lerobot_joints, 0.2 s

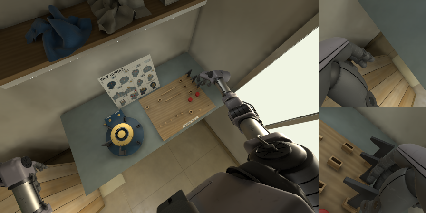R joints 15 38 54 57 -43 -32, 486 -599 115, 0 0 -100, 100 1 0, 26, tips 14 26 124, 22 68 125, 5 67 126, -11 40 66, -27 38 60. L joints 12 37 99 23 -105 0, 410 524 292, -54 21 -81, -84 -13 52, 96, tips 15 12 123, 26 -105 124, 5 -106 125, -16 -106 122, -40 -102 103. Torso joints 786. Base. Camera 208 -29 943, 31 -19 -93, -53 -85 0
{"right_j1.pos": 15.2, "right_j2.pos": 38.1, "right_j3.pos": 54.4, "right_j4.pos": 57.0, "right_j5.pos": -43.3, "right_j6.pos": -32.2, "right_grip.pos": 28, "right_thumb_x.pos": 14.5, "right_thumb_y.pos": 26.1, "right_thumb_z.pos": 124.5, "right_index_x.pos": 22.3, "right_index_y.pos": 67.9, "right_index_z.pos": 125.2, "right_middle_x.pos": 5.0, "right_middle_y.pos": 67.1, "right_middle_z.pos": 125.7, "right_ring_x.pos": -11.3, "right_ring_y.pos": 40.1, "right_ring_z.pos": 65.9, "right_little_x.pos": -27.0, "right_little_y.pos": 37.5, "right_little_z.pos": 59.5, "left_j1.pos": 12.0, "left_j2.pos": 37.4, "left_j3.pos": 98.6, "left_j4.pos": 23.4, "left_j5.pos": -105.1, "left_j6.pos": 0.3, "left_grip.pos": 100, "left_thumb_x.pos": 15.0, "left_thumb_y.pos": 12.0, "left_thumb_z.pos": 123.1, "left_index_x.pos": 25.9, "left_index_y.pos": -105.4, "left_index_z.pos": 124.4, "left_middle_x.pos": 5.0, "left_middle_y.pos": -106.2, "left_middle_z.pos": 125.3, "left_ring_x.pos": -16.1, "left_ring_y.pos": -106.4, "left_ring_z.pos": 121.7, "left_little_x.pos": -39.7, "left_little_y.pos": -102.0, "left_little_z.pos": 103.2, "t1.pos": 785.7, "forward.pos": 0.0, "left.pos": 0.0, "turn_left.pos": 0.0}

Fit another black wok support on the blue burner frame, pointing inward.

{"right_j1.pos": 15.1, "right_j2.pos": 38.1, "right_j3.pos": 54.4, "right_j4.pos": 56.9, "right_j5.pos": -43.3, "right_j6.pos": -32.1, "right_grip.pos": 18, "right_thumb_x.pos": 15.5, "right_thumb_y.pos": 32.1, "right_thumb_z.pos": 124.5, "right_index_x.pos": 22.3, "right_index_y.pos": 63.9, "right_index_z.pos": 125.2, "right_middle_x.pos": 5.0, "right_middle_y.pos": 61.1, "right_middle_z.pos": 125.7, "right_ring_x.pos": -11.5, "right_ring_y.pos": 40.0, "right_ring_z.pos": 66.0, "right_little_x.pos": -27.4, "right_little_y.pos": 37.7, "right_little_z.pos": 58.8, "left_j1.pos": 12.0, "left_j2.pos": 37.4, "left_j3.pos": 98.6, "left_j4.pos": 23.4, "left_j5.pos": -105.1, "left_j6.pos": 0.3, "left_grip.pos": 100, "left_thumb_x.pos": 15.0, "left_thumb_y.pos": 12.0, "left_thumb_z.pos": 123.1, "left_index_x.pos": 25.9, "left_index_y.pos": -105.4, "left_index_z.pos": 124.4, "left_middle_x.pos": 5.0, "left_middle_y.pos": -106.2, "left_middle_z.pos": 125.3, "left_ring_x.pos": -16.1, "left_ring_y.pos": -106.4, "left_ring_z.pos": 121.7, "left_little_x.pos": -39.7, "left_little_y.pos": -102.0, "left_little_z.pos": 103.2, "t1.pos": 785.7, "forward.pos": 0.0, "left.pos": 0.1, "turn_left.pos": 0.0}
